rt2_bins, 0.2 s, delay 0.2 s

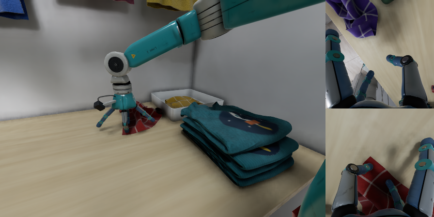R 524 -203 813, 1 0 -100, 88 -47 1, 45, tips 0 -29 123, 96 0 108, 0 30 123, -96 0 108. L 433 301 971, 0 0 -100, 100 0 0, 43, tips 0 29 123, 96 0 108, 0 -28 124, -95 0 110. Base. Head -40 22. Camera 148 -60 1034, 71 -60 -37, -64 -77 0

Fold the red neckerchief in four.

0 128 128 128 128 128 128 191 128 130 128 128 128 128 128 126 128 128 128 128 128 128 128 128 128 128 167 128 128 128 128 128 128 128 128 128 128 128 128 128 128 128 128 128
